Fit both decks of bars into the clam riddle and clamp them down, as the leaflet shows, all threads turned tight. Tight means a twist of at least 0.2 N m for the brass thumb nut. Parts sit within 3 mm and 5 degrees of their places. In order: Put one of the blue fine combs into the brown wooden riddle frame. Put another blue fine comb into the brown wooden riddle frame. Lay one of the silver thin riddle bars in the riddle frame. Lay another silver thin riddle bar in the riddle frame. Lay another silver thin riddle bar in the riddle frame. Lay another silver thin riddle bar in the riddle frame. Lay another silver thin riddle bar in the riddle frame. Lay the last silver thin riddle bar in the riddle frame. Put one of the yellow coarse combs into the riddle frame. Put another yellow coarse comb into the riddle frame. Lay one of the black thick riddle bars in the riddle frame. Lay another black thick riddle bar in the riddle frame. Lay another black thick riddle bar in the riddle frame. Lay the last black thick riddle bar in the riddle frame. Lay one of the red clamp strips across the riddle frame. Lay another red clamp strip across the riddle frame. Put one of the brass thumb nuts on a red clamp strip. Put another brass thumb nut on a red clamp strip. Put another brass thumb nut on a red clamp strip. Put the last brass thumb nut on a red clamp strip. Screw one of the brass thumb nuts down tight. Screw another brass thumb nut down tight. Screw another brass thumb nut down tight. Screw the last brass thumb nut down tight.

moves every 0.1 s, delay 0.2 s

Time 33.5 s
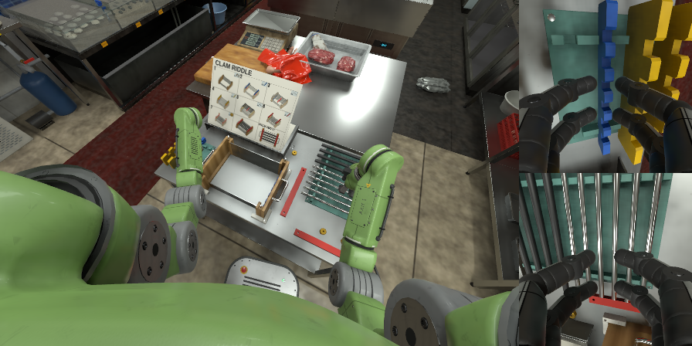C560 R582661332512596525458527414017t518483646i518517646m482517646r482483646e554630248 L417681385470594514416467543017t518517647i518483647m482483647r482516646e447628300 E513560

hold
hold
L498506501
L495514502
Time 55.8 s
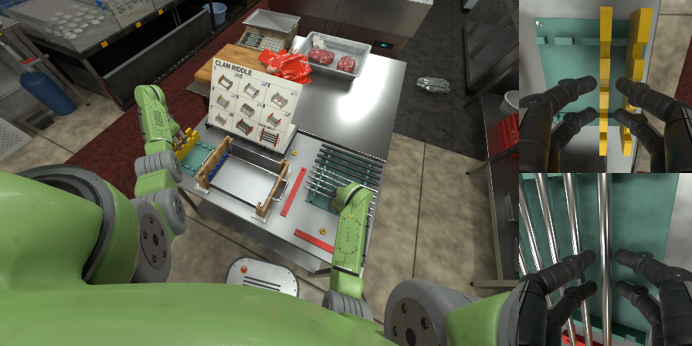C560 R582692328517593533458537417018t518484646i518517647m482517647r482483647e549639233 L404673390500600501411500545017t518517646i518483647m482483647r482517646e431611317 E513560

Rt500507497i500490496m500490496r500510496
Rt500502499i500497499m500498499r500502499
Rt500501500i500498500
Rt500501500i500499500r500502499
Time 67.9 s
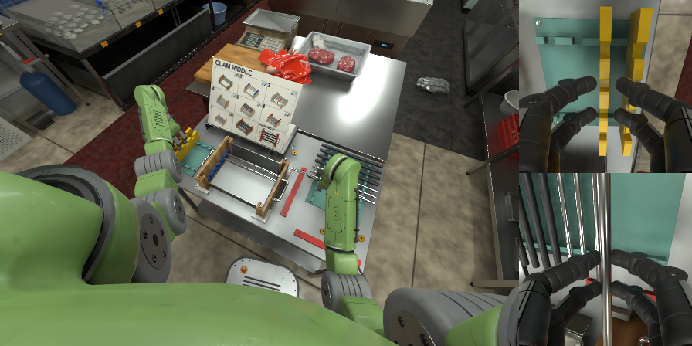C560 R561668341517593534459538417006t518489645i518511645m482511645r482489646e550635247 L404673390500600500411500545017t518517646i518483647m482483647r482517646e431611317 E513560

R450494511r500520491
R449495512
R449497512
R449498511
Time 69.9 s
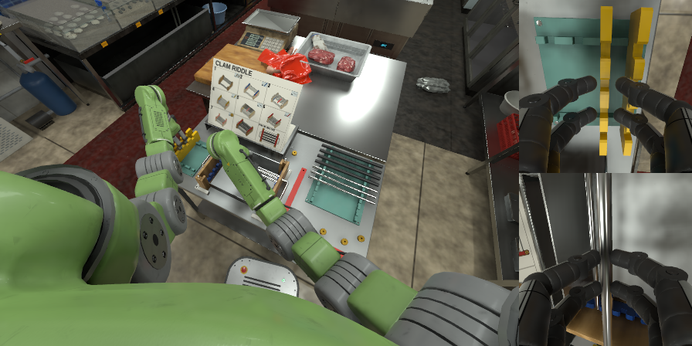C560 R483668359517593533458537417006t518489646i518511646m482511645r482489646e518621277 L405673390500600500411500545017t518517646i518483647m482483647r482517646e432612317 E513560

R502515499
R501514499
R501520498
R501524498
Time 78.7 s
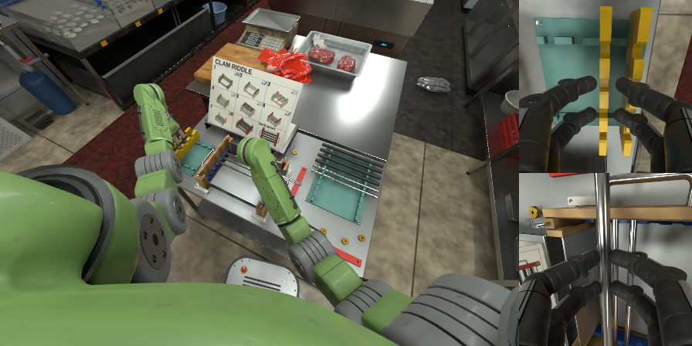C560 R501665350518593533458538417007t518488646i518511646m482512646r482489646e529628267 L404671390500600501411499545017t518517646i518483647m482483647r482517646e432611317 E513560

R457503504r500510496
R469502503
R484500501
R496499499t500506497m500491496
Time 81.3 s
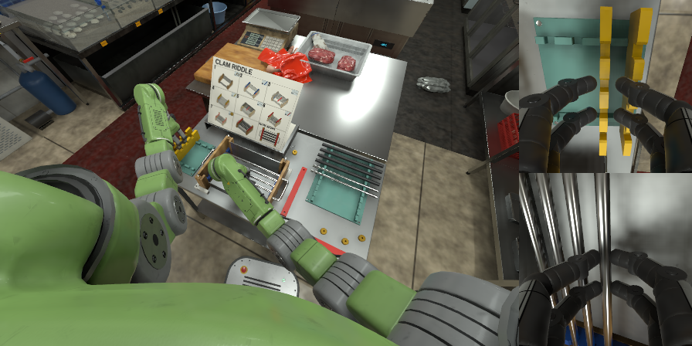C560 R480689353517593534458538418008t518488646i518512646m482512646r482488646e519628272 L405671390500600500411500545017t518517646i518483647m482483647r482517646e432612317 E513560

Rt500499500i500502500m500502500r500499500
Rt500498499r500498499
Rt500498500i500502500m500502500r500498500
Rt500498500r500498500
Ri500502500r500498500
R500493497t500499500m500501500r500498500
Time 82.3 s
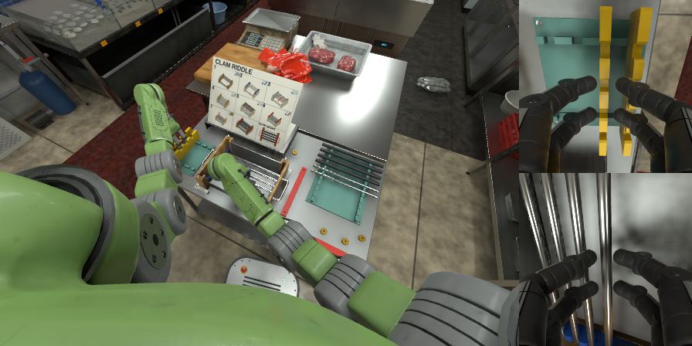C560 R480686352517593534458538418016t518484646i518516646m482516646r482484646e520628271 L405672390500600500411500545017t518517646i518483647m482483647r482517646e432611317 E513560

R545473497
R546474497
R547475497
R548479497
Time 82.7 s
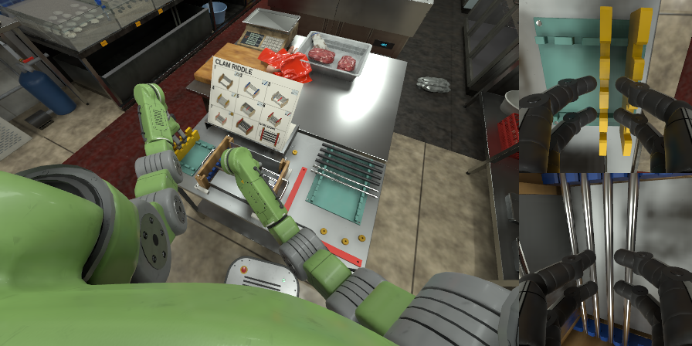C560 R497672350516593534458538418017t518484646i518516646m482517646r482483646e530631265 L405671390500600500411500545017t518517646i518483647m482483647r482517646e432611317 E513560

R550484496
R552491496
R553497496
R554503497
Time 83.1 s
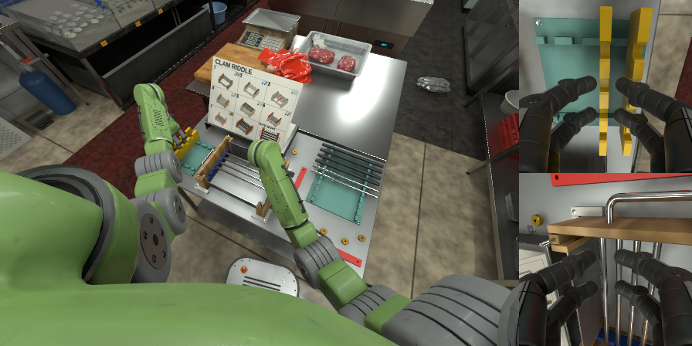C560 R515665349516593534458538418017t518484646i518516646m482517646r482483646e537632262 L404672390500600500411500545017t518517646i518483647m482483647r482517646e432611317 E513560

R552508497
R551511496
R550513496
R550514496
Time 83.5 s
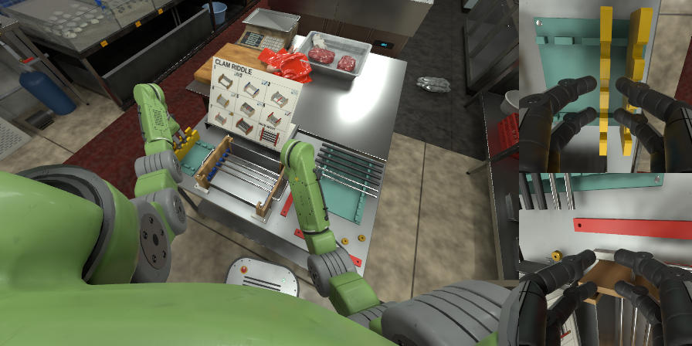C560 R537666348516593534458537417017t518484646i518516646m482517646r482483646e545634257 L404671390500600500411500545017t518517646i518483647m482483647r482517646e431611317 E513560

R551515496
R550514496
R550514496500500499500
R550514496
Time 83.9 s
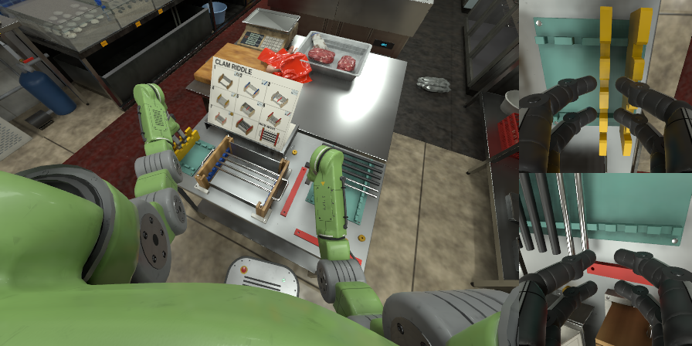C560 R559672347516593534458537417017t518484646i518516646m482517646r482483646e550636252 L404671390500600500411500545017t518517646i518483647m482483647r482517646e431611317 E513560

R550514496
R544512496
R534509496
R521505498
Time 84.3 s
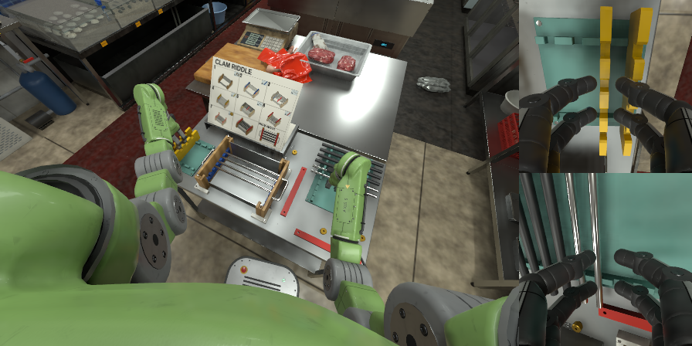C560 R581679346516593533458537417017t518484646i518517646m482517646r482483646e554637252 L404671390500600500411500545017t518517646i518483647m482483647r482517646e431611317 E513560

R509502498
hold
R500499499
hold
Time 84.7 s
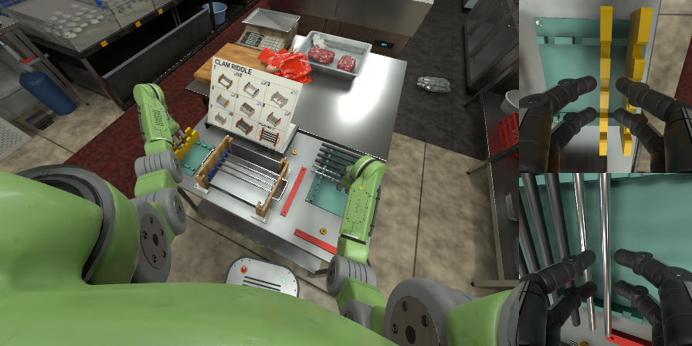C560 R591681345516593533458537417017t518484646i518517646m482517646r482483646e556638252 L404671390500600500411500545017t518517646i518483647m482483647r482517646e431611317 E513560

R501504501
R503513503
R504519505
R504519506
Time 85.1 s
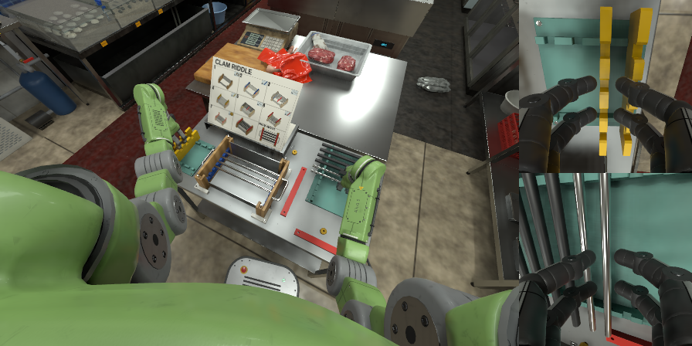C560 R591682346517593533458537417017t518484646i518517646m482517646r482483646e556638253 L404671390500600500411500545017t518517646i518483647m482483647r482517646e431611317 E513560

R503514504
R502506501
hold
R500499499
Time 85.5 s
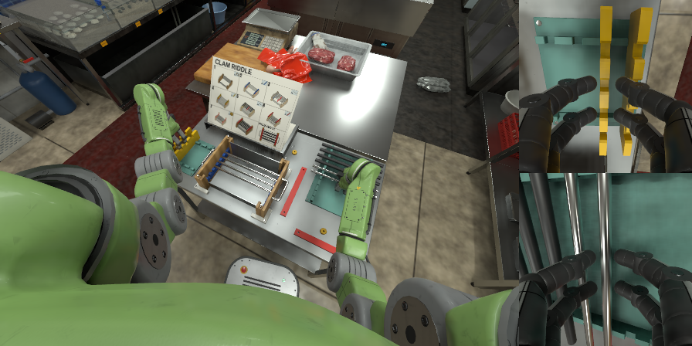C560 R592690348517593533458537417017t518484646i518517646m482517646r482483646e557638254 L404671390500600500411500545017t518517646i518483647m482483647r482517646e431611317 E513560

R500499499
Rt500504500i500496500m500496500r500504500
hold
Rt500504500i500495500m500496500r500504500
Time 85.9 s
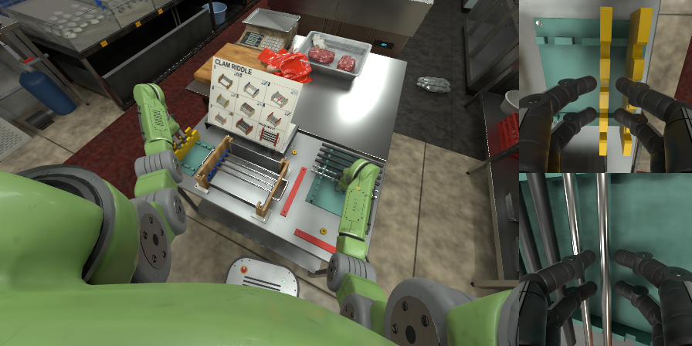C560 R592690348517593533458537417017t518484646i518517646m482517646r482483646e557638254 L404671390500600501411500545017t518517646i518483647m482483647r482517646e431611317 E513560

Rt500502499i500497499m500497499r500503499
Rt500509496i500486494m500486494r500513494
Rt500516492i500477488m500477488r500523489
Rt500517492i500476487m500476488r500523488
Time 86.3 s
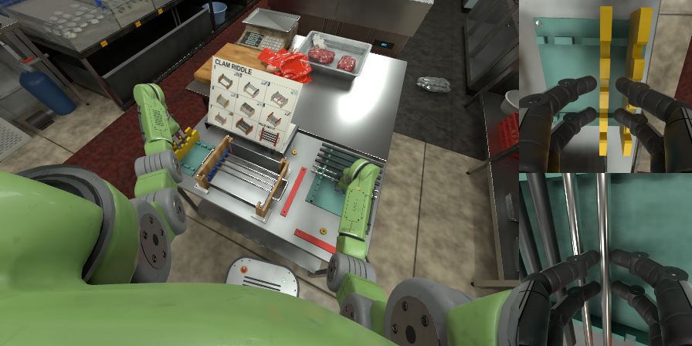C560 R592690348517593533458537417009t518488646i518513646m482513646r482487646e557638254 L404671390500600500411500545017t518517646i518483647m482483647r482517646e431611317 E513560

Rm500478489r500522489
Rt500515493i500477488
Rr500521490
Ri500478489
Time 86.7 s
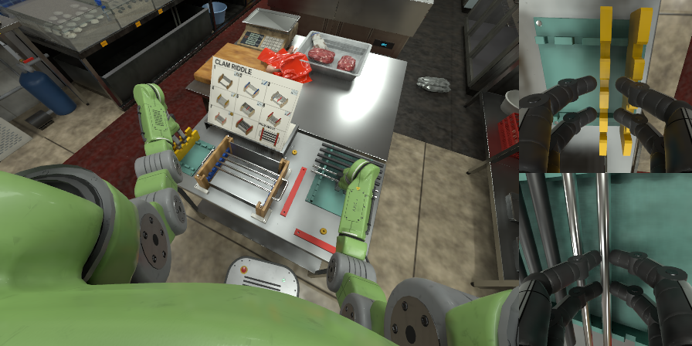C560 R592690348517593533458537417006t518489645i518511645m482511645r482489645e557638254 L404671390500600500411500545017t518517646i518483647m482483647r482517646e431611317 E513560

R499492499
R497480499t500514493m500479490r500520490
R487470498498500501500
R472464497495501502500
R463462498494500503500
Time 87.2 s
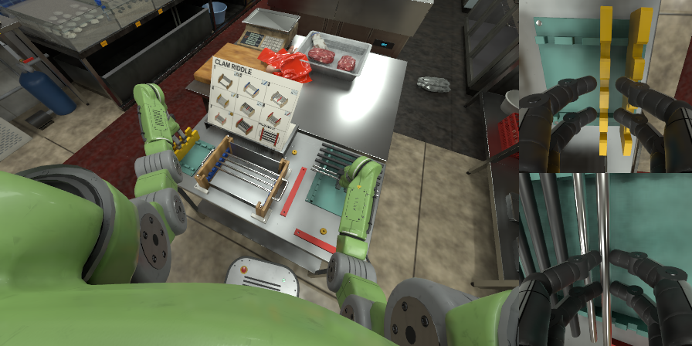C560 R591685348517593533458537417006t518489645i518511645m482511645r482489645e556638254 L404671390500600500411500545017t518517646i518483647m482483647r482517646e431611317 E513560

R460462498494500504500i500479490m500480490r500519491
R458464497493500504500t500514494
R455468497492500504500
R452475497492500504500
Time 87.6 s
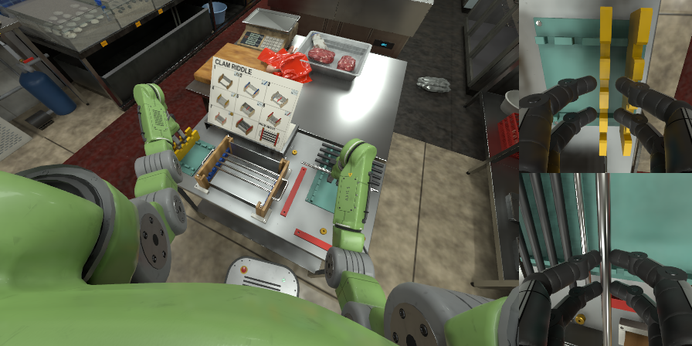C560 R575669347513596526456529415006t518489645i518511646m482511645r482489645e555634258 L404671390500600500411500545017t518517646i518483647m482483647r482517646e431611317 E513560

R449483497491500505500
R446491496491500505500t500512494i500480490m500482491r500518492
R445498496491500505500i500481491m500482492r500517492
R445503496491500505500i500482491m500483492r500516492
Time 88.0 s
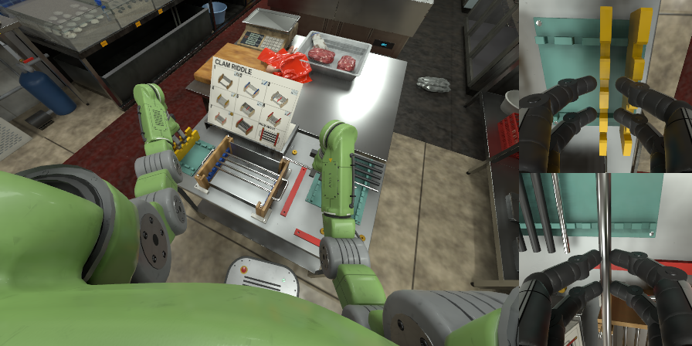C560 R554659346508599514455516412006t518490646i518511646m482511645r482489645e550628264 L404671390500600500411500545017t518517646i518483647m482483647r482517646e431611317 E513560

R446504497491500505500e485485516 Le500500501
R446504496491500506500t500511495r500516493e484484516 Le500501501
R446504496491500506500e483485516 Le500501501
R446504496492500505500e481489519
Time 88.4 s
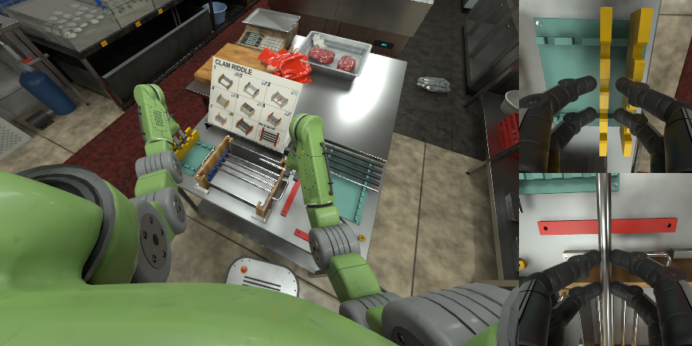C560 R527662344500600499454499411006t518489646i518511646m482511645r482489645e542621272 L404672390500600500411500545017t518517646i518483647m482483647r482517646e432612317 E513560

R446503496492500505500e480490519
R446504495492500505500
R446504496492500506500
R446504496492500506500
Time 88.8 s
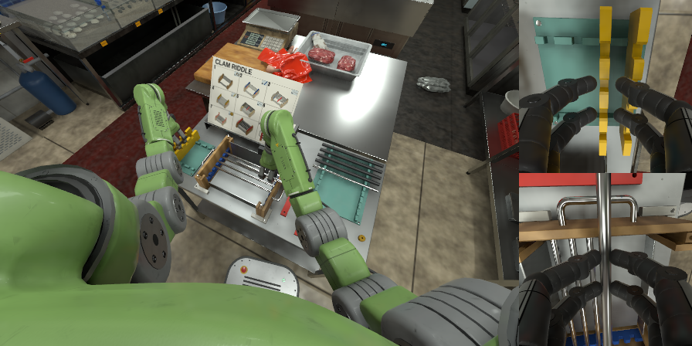C560 R503663342494599486455485412006t518489646i518511646m482511645r482489645e533616280 L404671390500600501411499545017t518517646i518483647m482483647r482517646e432613317 E513560

R446503496492500505500
R452503496493500505500
R463502497495500505500
R477501497497501503500
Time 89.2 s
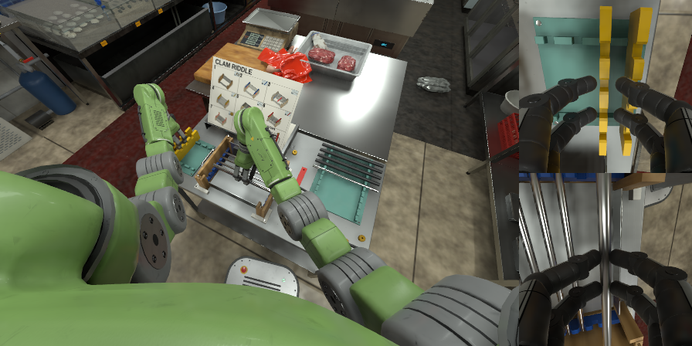C560 R482665341489596475456473414006t518489646i518511646m482511645r482489645e525613286 L404672390500600501411499545017t518517646i518483647m482483647r482517646e432613317 E513560

R491499498
R499499498
hold
hold
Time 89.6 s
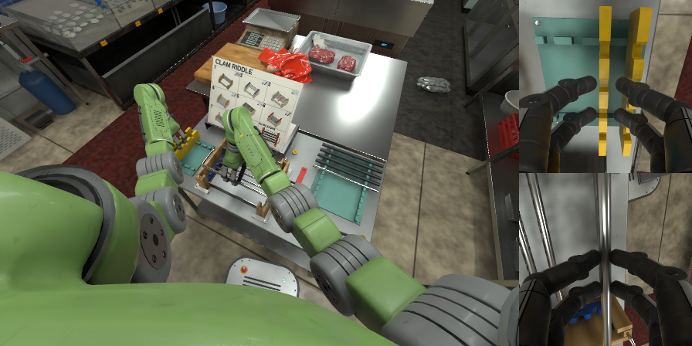C560 R474666340486595471456468416006t518489646i518511646m482511645r482489645e520611290 L405672390500600500411500545017t518517646i518483647m482483647r482517646e432613317 E513560

R501506499500500501500
R501513499
R502515499
R502514498i500483492m500484493r500515493
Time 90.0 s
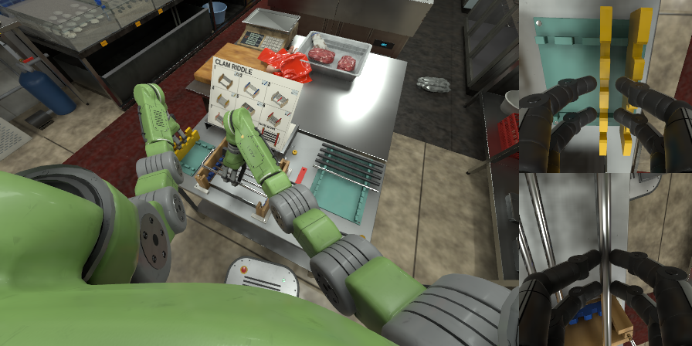C560 R474668340485595471456467416006t518489646i518511646m482511645r482489645e520611290 L405671390500600501411500545017t518517646i518483647m482483647r482517646e432613317 E513560

R501519498
R501524498
R501527498
R501526499
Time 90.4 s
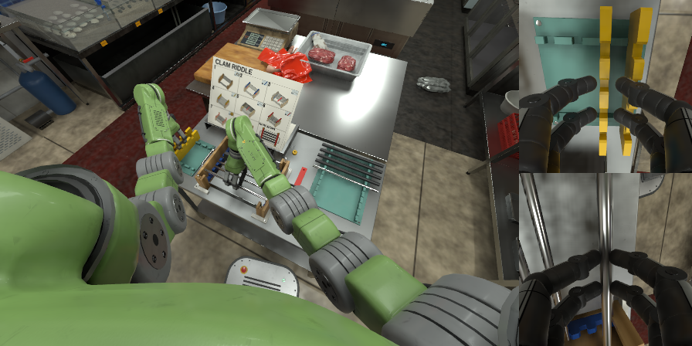C560 R474676340485594471457467416006t518489646i518511646m482511646r482489645e520613290 L405671390500600501411500545017t518517646i518483647m482483647r482517646e432613317 E513560

R501521499
R501514499
R501506498
hold
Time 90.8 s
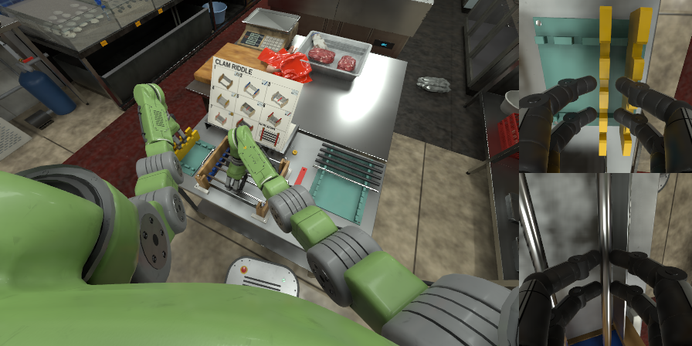C560 R474687340485594470457467416006t518489646i518511646m482511646r482489645e520614291 L405672390500600500411500545017t518517646i518483647m482483647r482517646e432613317 E513560

hold
R501498499501500500500
hold
R501499498t500506497i500491496m500492496r500507497
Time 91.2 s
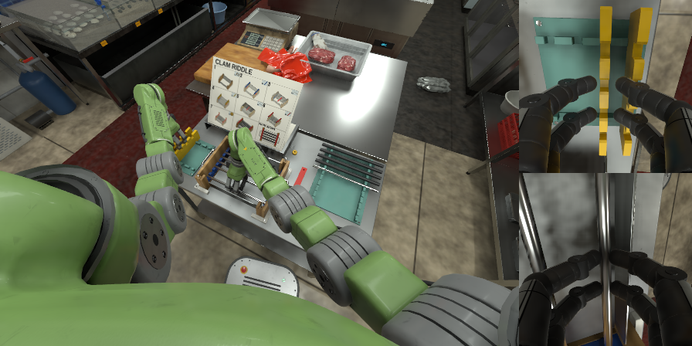C560 R474688340485595471457468416006t518489646i518511646m482511646r482490645e520615291 L405671390500600500411500545017t518517646i518483647m482483647r482517646e432613317 E513560

Rt500499500i500499500m500499500r500501500
Ri500501500m500501500r500499500
R501499499t500499500i500502500m500502500r500499500
Rt500499500i500502500m500502500r500498500
Rt500498500i500502500m500502500
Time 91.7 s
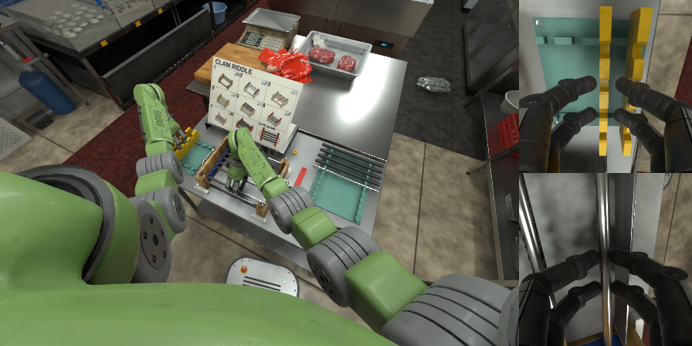C560 R474688340485595472457468416009t518487646i518513646m482513646r482488646e520615291 L405672390500600500411500545017t518517646i518483647m482483647r482517646e432613317 E513560

Rr500499500
Rt500498500i500502500m500502500r500498500
R503493500t500498500
R507484502i500502500r500498500
